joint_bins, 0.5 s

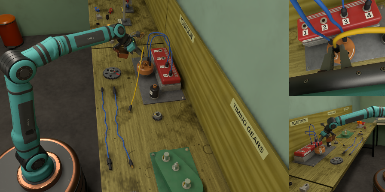R joints -35 7 93 -30 48 -131, 759 381 1011, 67 1 -74, -1 -100 -3, 15. Camera 513 -836 1884, 16 69 -71, 98 -19 3

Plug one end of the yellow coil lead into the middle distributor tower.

129 131 131 126 122 128 0
